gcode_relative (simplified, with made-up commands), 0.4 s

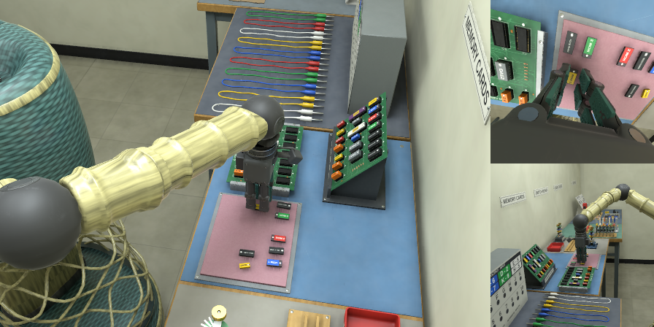R 580 213 47, 0 0 -100, 34 -94 0, 20. Camera 989 -457 911, -40 60 -69, 83 55 0

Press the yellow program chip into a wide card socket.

G91 G1 X-1.2 Y0.7 Z-10.2 A0.0 B0.0 C-0.5 S19.9
